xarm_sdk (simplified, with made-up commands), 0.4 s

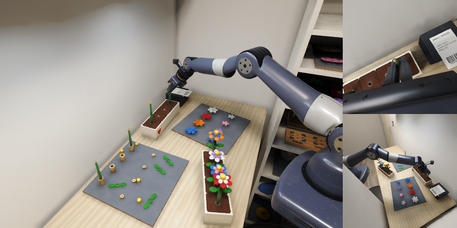R 865 -55 172, 61 10 -78, 16 -99 1, 7. Base. Camera 86 654 733, 60 -56 -57, -68 -73 -1
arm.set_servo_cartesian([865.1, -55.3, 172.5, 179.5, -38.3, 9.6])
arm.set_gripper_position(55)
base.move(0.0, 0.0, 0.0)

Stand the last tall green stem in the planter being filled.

arm.set_servo_cartesian([865.0, -54.5, 167.7, 179.5, -38.3, 9.6])
arm.set_gripper_position(186)
